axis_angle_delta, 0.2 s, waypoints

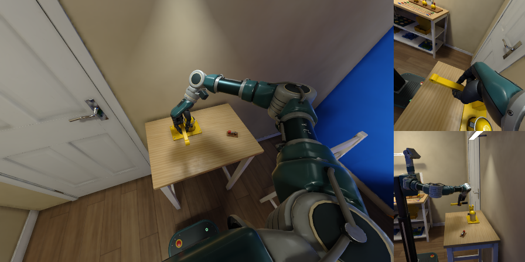R 503 -110 181, -34 3 -94, 8 100 0, 6, tips 15 31 124, 16 59 126, 7 45 63, -11 43 56, -22 42 51. Camera 125 -32 651, 58 -22 -78, -36 -93 0

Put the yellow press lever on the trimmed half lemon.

position: 1.1 -0.5 0.7; rotation: 0.00 0.00 -1.00 9.6; gripper: 0.0; thumb: 0.2 1.4 -0.4; index: 0.2 -1.4 -0.5; middle: 0.0 0.0 0.0; ring: 0.0 0.0 0.0; little: 0.1 0.0 0.0
